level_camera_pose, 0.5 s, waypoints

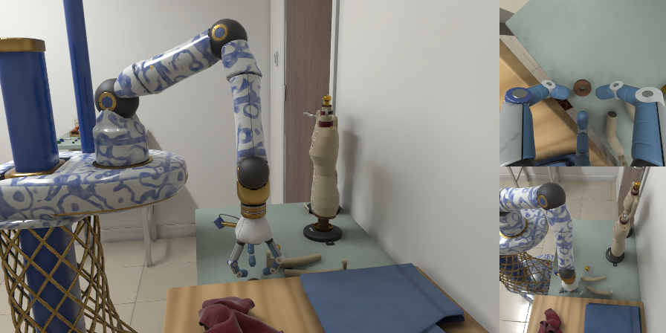R 3 501 881, 0 100 0, 79 0 62, 43, tips 0 -30 133, 25 14 133, -26 15 133. Base. Camera 533, 0 26 97, 100 2 0
R501625470500600500579500562043t500500500i500500500m500500500 B500500500

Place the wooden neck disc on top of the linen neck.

R501634471500600500578500562043m500501500
